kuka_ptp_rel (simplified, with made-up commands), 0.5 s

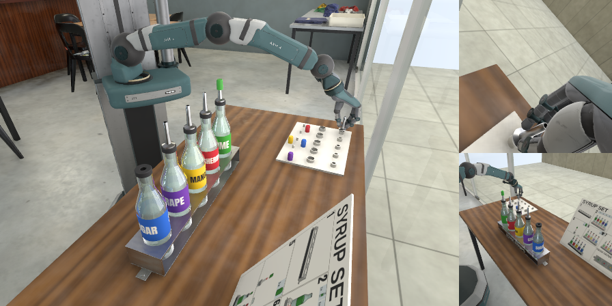R joints -52 71 43 29 0, 529 631 51, 0 0 -100, 61 79 0, 9, tips 15 35 125, 24 58 126, 6 59 125. Torso joints 549. Base. Camera 1135 -167 506, -74 40 -54, 47 88 -1

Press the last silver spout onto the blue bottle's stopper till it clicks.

GRIP(0.4)
SET_thumb({thumb_x -0.2, thumb_y 2.8, thumb_z -0.5})
SET_index({index_x -0.5, index_y -3.4, index_z -0.3})
SET_middle({middle_x 0.0, middle_y -1.6, middle_z -0.6})
